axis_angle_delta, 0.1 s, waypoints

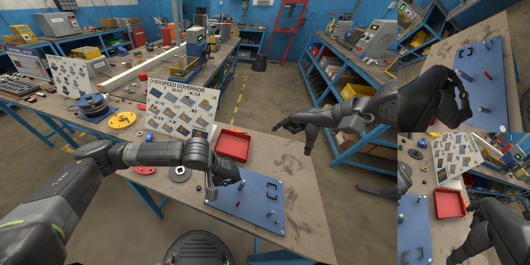R 361 -298 254, 0 0 -100, 86 50 0, 72, tips 15 -12 123, 15 105 124, 6 44 75, -10 40 66, -21 39 60. L 287 -101 87, 0 1 -100, -17 99 1, 6, tips 18 -32 106, 18 -61 108, 7 -45 63, -10 -43 56, -22 -42 51. Base. Head 0 45. Camera 73 -3 576, 71 0 -71, 0 -100 0

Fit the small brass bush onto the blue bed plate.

right position: 0.0 0.1 0.0; rotation: 0.92 -0.20 0.35 0.1; gripper: 7.2; thumb: 0.0 0.0 0.0; index: 0.0 0.0 0.1; middle: 0.0 0.0 0.1; ring: 0.0 0.0 0.0; little: 0.0 0.0 0.0
left position: -8.1 -14.5 -1.1; rotation: -0.02 0.01 -1.00 14.9; gripper: 0.0; thumb: 0.0 -0.6 -0.3; index: 0.1 0.9 -0.5; middle: 0.0 0.0 0.0; ring: 0.0 0.0 0.0; little: 0.1 0.2 0.1
base: 0.0 0.0 0.0
head: -0.2 0.0
